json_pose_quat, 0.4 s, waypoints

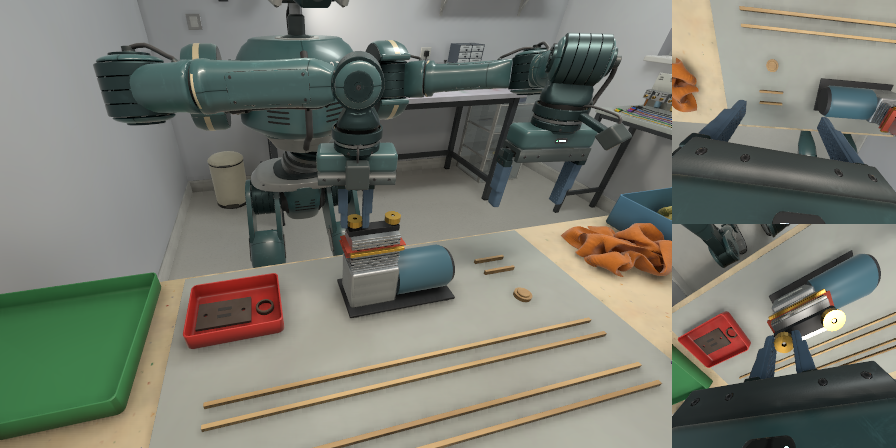R 452 24 994, -1 2 -100, 23 97 2, 23. L 479 318 1013, 0 0 -100, -14 -99 0, 100. Base. Camera 869 -106 1279, -81 19 -56, 23 97 0
{"right": {"position": [0.452, 0.024, 0.994], "rotation": [0.006, -0.118, -0.993, -0.009], "gripper": 0.023}, "left": {"position": [0.479, 0.318, 1.013], "rotation": [0.000, 0.998, -0.070, -0.001], "gripper": 0.100}, "base": [0.000, 0.000, 0.000]}

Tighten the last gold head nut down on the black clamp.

{"right": {"position": [0.453, 0.024, 0.994], "rotation": [0.009, -0.537, -0.843, -0.003], "gripper": 0.014}}
